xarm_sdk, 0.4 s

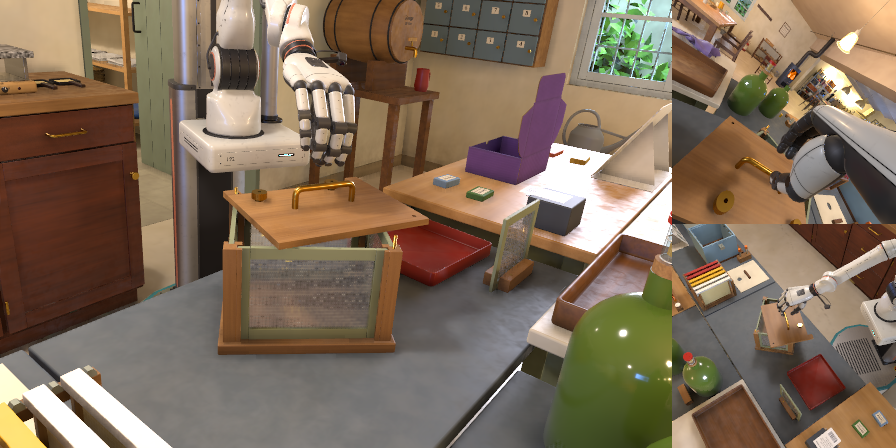R 685 -47 1013, 30 -10 -95, 95 -2 30, 35, tips 21 38 176, 30 95 178, 6 95 178, -18 95 173, -39 98 155. Base. Camera 1535 -537 1282, -79 48 -38, 49 87 8
arm.set_servo_cartesian([685.1, -47.4, 1013.1, 162.3, 5.1, 87.4])
arm.set_gripper_position(221)
arm.move_thumb(21.1, 38.2, 176.3)
arm.move_index(29.7, 94.9, 178.1)
arm.move_middle(6.1, 94.8, 177.9)
arm.move_ring(-17.8, 95.3, 172.8)
arm.move_little(-39.4, 98.2, 155.0)
base.move(0.0, 0.0, 0.0)

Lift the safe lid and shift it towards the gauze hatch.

arm.set_servo_cartesian([691.2, -51.3, 1007.5, 175.0, 1.8, 94.2])
arm.set_gripper_position(219)
arm.move_index(29.7, 94.2, 177.4)
arm.move_little(-39.3, 98.3, 155.0)
